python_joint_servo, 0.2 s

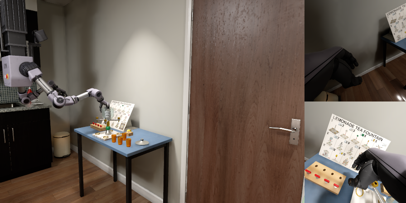R joints 24 27 84 39 -71 5, 601 -407 205, 2 26 -97, 100 -4 1, 34, tips 15 22 125, 23 71 125, 5 71 125, -11 40 66, -27 37 59. L joints 9 24 122 32 -88 18, 500 302 278, 1 -23 -97, -100 4 -3, 33, tips 15 -23 124, 23 -71 125, 5 -71 125, -11 -40 66, -27 -38 59. Torso joints 618. Base. Camera -449 -2038 557, 73 68 -13, 68 -73 1
right.servo_j([0.412, 0.468, 1.470, 0.673, -1.233, 0.079])
right.gripper.move(0.034)
right.move_thumb(0.015, 0.022, 0.125)
right.move_index(0.023, 0.071, 0.125)
right.move_middle(0.005, 0.071, 0.125)
right.move_ring(-0.011, 0.040, 0.066)
right.move_little(-0.027, 0.037, 0.059)
left.servo_j([0.163, 0.415, 2.127, 0.567, -1.528, 0.320])
left.gripper.move(0.033)
left.move_thumb(0.015, -0.023, 0.124)
left.move_index(0.023, -0.071, 0.125)
left.move_middle(0.005, -0.071, 0.125)
left.move_ring(-0.011, -0.040, 0.066)
left.move_little(-0.027, -0.038, 0.059)
torso.move(0.618)
base.move(0.000, 0.000, 0.000)

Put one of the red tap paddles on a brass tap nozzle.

right.servo_j([0.413, 0.390, 1.330, 0.626, -1.114, -0.001])
right.move_thumb(0.016, 0.022, 0.125)
right.move_index(0.022, 0.070, 0.125)
right.move_little(-0.027, 0.038, 0.059)
left.servo_j([0.163, 0.415, 2.127, 0.568, -1.527, 0.320])
